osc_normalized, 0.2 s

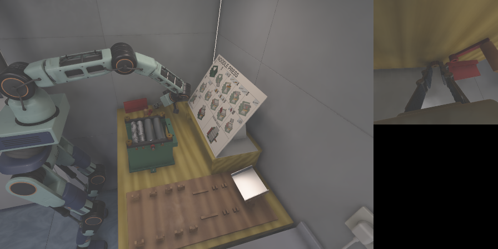R 541 263 29, -42 64 -64, -83 -56 -1, 23. Base. Camera 403 -780 700, 24 75 -62, 96 -28 4

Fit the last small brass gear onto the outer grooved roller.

[-0.013, -0.010, 0.107, 0.001, -0.057, 0.042, 0.83, 0.000, 0.000, 0.000]
